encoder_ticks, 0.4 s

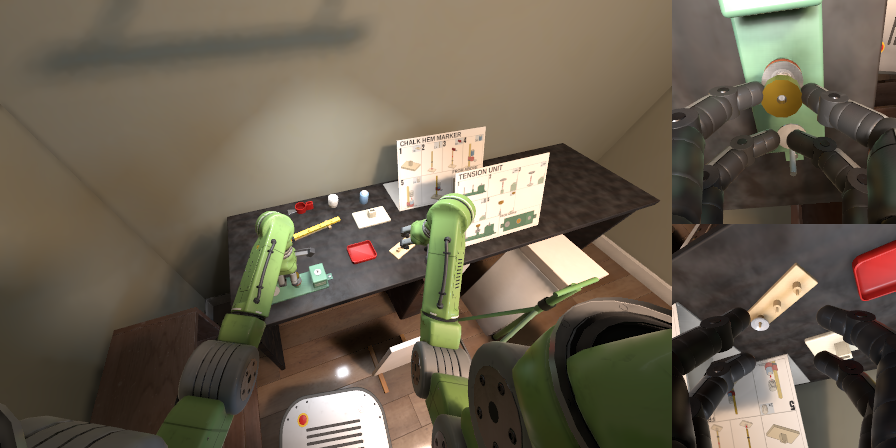R joints 17 -15 50 95 51 -135 -40, 502 -320 187, 38 -10 -92, 26 96 0, 44, tips 18 -30 147, 18 30 146, -18 30 146, -18 -30 146. L joints -15 -16 78 36 41 -121 58, 497 86 81, 1 0 -100, -100 -2 -1, 22, tips 18 18 147, 18 -20 147, -18 -10 144, -18 10 144. Torso joints 736. Base. Head -8 50. Camera 110 -11 789, 64 -9 -77, -14 -99 0
2238,1873,2614,3132,2633,508,1590,44,18,-30,147,18,30,146,-18,30,146,-18,-30,146,1876,1870,2936,2458,2520,670,2707,22,18,18,147,18,-20,147,-18,-10,144,-18,10,144,736,0,0,2048,1956,2616

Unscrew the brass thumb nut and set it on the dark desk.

2238,1873,2614,3132,2633,508,1589,44,18,-31,147,18,30,147,-18,30,147,-18,-30,147,1856,1816,3040,2370,2486,723,3307,7,19,13,145,18,-8,143,-18,-8,143,-18,8,143,736,0,0,2048,1957,2616
